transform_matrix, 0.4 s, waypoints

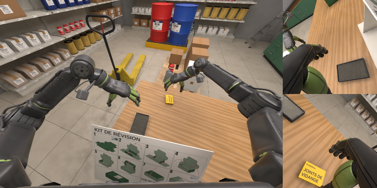R 575 -231 927, -1 0 -100, 20 98 -1, 84, tips 15 -3 124, 21 96 125, 4 96 125, -13 97 122, -28 98 106. L 375 75 1039, 0 -1 -100, -3 100 -1, 96, tips 15 19 119, 21 -113 120, 4 -113 121, -13 -114 118, -28 -111 98. Base. Head -1 48. Camera 103 -2 1414, 67 -1 -74, -2 -100 0
right matrix: -0.980 0.198 -0.010 0.575 0.198 0.980 -0.005 -0.231 0.009 -0.006 -1.000 0.927; gripper: 0.084; thumb: 0.015 -0.003 0.124; index: 0.021 0.096 0.125; middle: 0.004 0.096 0.125; ring: -0.013 0.097 0.122; little: -0.028 0.098 0.106
left matrix: -1.000 -0.028 -0.003 0.375 -0.028 1.000 -0.006 0.075 0.004 -0.005 -1.000 1.039; gripper: 0.096; thumb: 0.015 0.019 0.119; index: 0.021 -0.113 0.120; middle: 0.004 -0.113 0.121; ring: -0.013 -0.114 0.118; little: -0.028 -0.111 0.098
base: 0.000 0.000 0.000
head: -0.017 0.837

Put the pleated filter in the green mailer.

right matrix: -0.981 0.194 -0.007 0.580 0.194 0.981 -0.004 -0.231 0.006 -0.005 -1.000 0.913; index: 0.021 0.097 0.125
left matrix: -0.964 0.264 -0.009 0.377 0.264 0.964 0.005 0.000 0.010 0.002 -1.000 0.913; index: 0.021 -0.112 0.120
